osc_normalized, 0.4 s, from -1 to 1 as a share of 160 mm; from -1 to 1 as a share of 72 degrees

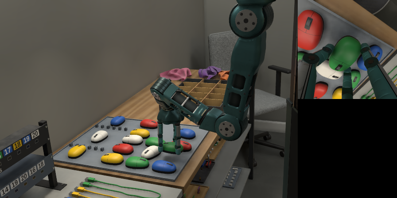R 330 -187 67, 4 9 -100, 40 91 10, 64, tips 0 -40 160, 35 20 164, -34 20 164. Base. Camera 328 1115 701, 5 -94 -32, -100 -3 -7

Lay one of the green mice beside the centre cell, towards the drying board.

[0.000, 0.000, 0.036, 0.000, 0.000, 0.000, 0.34, 0.000, 0.000, 0.000, 0.000, 0.000, 0.000, 0.000, 0.000, 0.000, 0.000, 0.000, 0.000]
